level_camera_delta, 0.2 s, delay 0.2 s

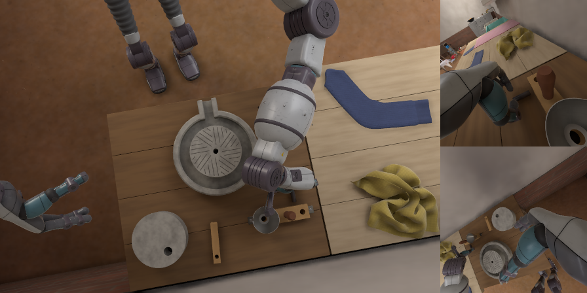R -317 782 -7, 81 49 32, -23 76 -60, 119, tips 21 -14 152, 30 130 154, 6 130 154. L 226 1102 30, 2 99 -13, -98 -1 -18, 15, tips 24 -33 133, 26 -83 135, 8 -54 93. Camera 1881, 0 99 14, 100 0 0

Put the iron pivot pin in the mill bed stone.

R500500500t500500500i500500500m500500500 L501526497499500500501t500500500i500501500m500500499
